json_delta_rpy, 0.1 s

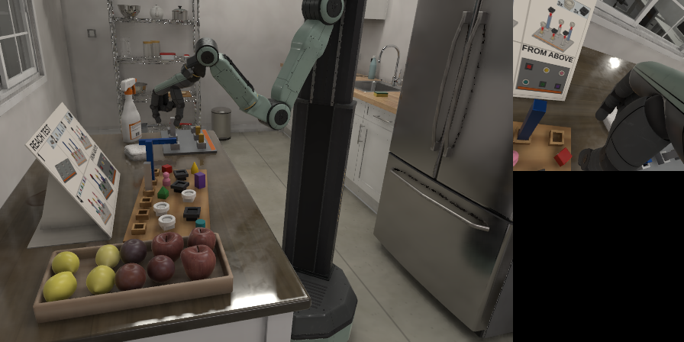R 484 -385 1126, 4 -4 -100, 11 -99 4, 29, tips 19 23 149, 20 89 150, 8 52 89, -13 49 80. Base. Camera 1481 362 1462, -85 -36 -39, -40 91 4

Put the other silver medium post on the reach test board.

{"arm": {"position": {"x": 22.2, "y": 3.9, "z": -3.6}, "rotation": {"roll": 0.3, "pitch": 0.7, "yaw": 4.0}, "grip": 0.26}}
